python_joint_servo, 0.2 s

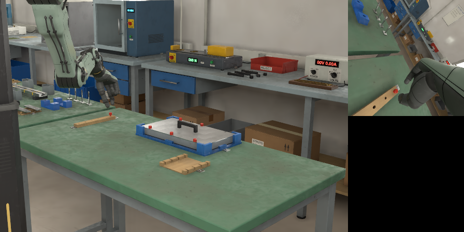R joints -53 32 67 -21 -66 12, 552 524 80, 14 -19 -97, 78 63 -1, 19, tips 19 30 149, 20 83 150, 8 53 90, -13 49 79. Torso joints 751. Base. Camera -479 -1552 624, 54 80 -26, 83 -56 0
arm.servo_j([-0.926, 0.565, 1.165, -0.362, -1.156, 0.213])
arm.gripper.move(0.019)
arm.move_thumb(0.019, 0.030, 0.149)
arm.move_index(0.020, 0.083, 0.150)
arm.move_middle(0.008, 0.053, 0.090)
arm.move_ring(-0.013, 0.049, 0.079)
torso.move(0.751)
base.move(0.000, 0.000, 0.000)

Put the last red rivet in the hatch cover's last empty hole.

arm.servo_j([-0.928, 0.565, 1.124, -0.374, -1.111, 0.238])
arm.move_ring(-0.014, 0.048, 0.079)
base.move(0.000, 0.000, -0.001)
